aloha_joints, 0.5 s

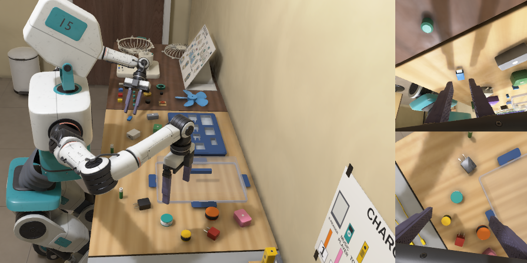R joints 143 70 -127 103 -71 99 -106, 399 -400 162, 0 0 -100, 71 71 0, 128. L joints 107 72 -122 84 -41 92 65, 361 339 40, -34 -62 -70, 87 -49 1, 36. Torso joints 212. Base. Camera 70 -1399 1091, 30 78 -55, 95 -29 10
[1.868, 1.253, -2.132, 1.471, -0.711, 1.609, 1.140, 0.28, 2.491, 1.224, -2.217, 1.805, -1.245, 1.734, -1.846, 1.00, 0.212, 0.000, 0.000, 0.000]

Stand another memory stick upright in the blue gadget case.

[1.844, 1.244, -2.137, 1.462, -0.717, 1.589, 1.128, 0.28, 2.491, 1.224, -2.216, 1.805, -1.245, 1.735, -1.845, 1.00, 0.212, 0.000, 0.000, 0.000]
